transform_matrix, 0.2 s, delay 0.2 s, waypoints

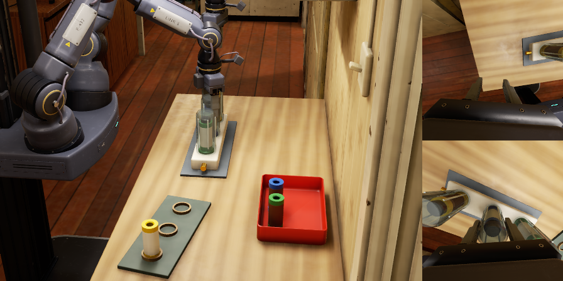R 480 23 127, 0 0 -100, 49 -87 0, 55. L 456 352 212, 0 0 -100, -26 -97 0, 46. Base. Camera 700 -1549 839, -12 88 -46, 99 13 -1
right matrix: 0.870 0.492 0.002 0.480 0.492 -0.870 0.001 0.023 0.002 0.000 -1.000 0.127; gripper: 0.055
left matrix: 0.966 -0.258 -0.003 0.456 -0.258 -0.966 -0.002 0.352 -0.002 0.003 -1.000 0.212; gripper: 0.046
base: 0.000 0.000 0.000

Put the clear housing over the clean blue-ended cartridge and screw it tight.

right matrix: 0.886 0.465 0.000 0.481 0.465 -0.886 -0.001 0.022 0.000 0.002 -1.000 0.126; gripper: 0.072
left matrix: 0.966 -0.258 -0.003 0.456 -0.258 -0.966 -0.003 0.352 -0.002 0.004 -1.000 0.212
